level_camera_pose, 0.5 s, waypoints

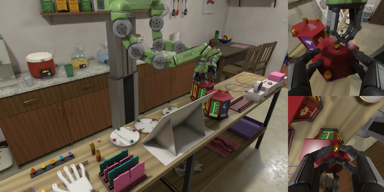R 413 536 1272, 4 98 17, -97 0 26, 10, tips 18 -13 146, 18 14 146, -18 4 142, -18 -6 143. L 482 528 1333, -45 57 -69, -84 0 55, 80, tips 19 48 147, 18 -48 146, -18 -48 147, -18 48 146. Base. Camera 709, 0 46 89, 100 0 0
R603634568504598517403500526010t500500500i500500500m500500500r500500500 L621632583455557431416500555080t500500500i500500500m500500500r500500500 B500500500

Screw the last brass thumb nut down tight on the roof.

R606634565517598503482500598000t501520490i500473486m500481489r500520489 L620633583455557431416500554080i500499500m500499500r500499500
